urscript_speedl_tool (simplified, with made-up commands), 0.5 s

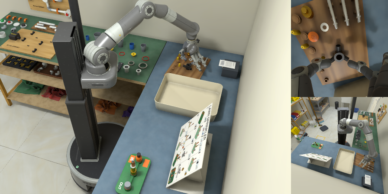R 315 1343 1696, 2 100 -3, 70 -3 -71, 44, tips 0 -35 158, 30 125 157, 0 33 160, -30 125 157. Base. Camera 1413, 0 71 70, 100 0 0

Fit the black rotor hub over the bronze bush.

speedl(in_tool([0.001, 0.000, 0.054, 0.00, 0.00, 0.00]), a=5)
rq_move(181)
set_thumb([0.000, 0.000, 0.000])
set_index([0.000, 0.000, 0.000])
set_middle([0.000, 0.000, 0.000])
set_ring([0.000, 0.000, 0.000])
set_base([0.000, 0.000, 0.000])
